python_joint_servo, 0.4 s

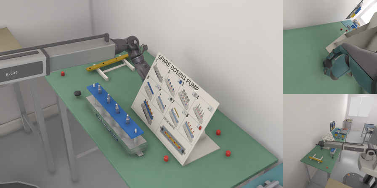R joints -3 82 298 -37 -76 85, 865 -57 34, 1 1 -100, 27 -96 -1, 27, tips 16 26 121, 24 67 122, 6 67 123, -9 29 71, -16 30 61. Torso joints 694. Base. Camera 86 -1389 1220, 38 68 -63, 87 -49 -1
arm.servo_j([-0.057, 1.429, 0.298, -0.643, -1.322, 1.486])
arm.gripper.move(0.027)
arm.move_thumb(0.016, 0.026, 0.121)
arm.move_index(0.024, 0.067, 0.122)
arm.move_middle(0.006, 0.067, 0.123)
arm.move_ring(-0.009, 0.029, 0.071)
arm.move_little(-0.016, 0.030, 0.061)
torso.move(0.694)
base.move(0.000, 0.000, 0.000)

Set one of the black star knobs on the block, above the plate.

arm.servo_j([-0.056, 1.431, 0.248, -0.632, -1.248, 1.378])
arm.gripper.move(0.011)
arm.move_thumb(0.018, 0.049, 0.113)
arm.move_index(0.023, 0.056, 0.120)
arm.move_middle(0.006, 0.053, 0.117)
arm.move_ring(-0.009, 0.028, 0.066)
arm.move_little(-0.017, 0.031, 0.057)
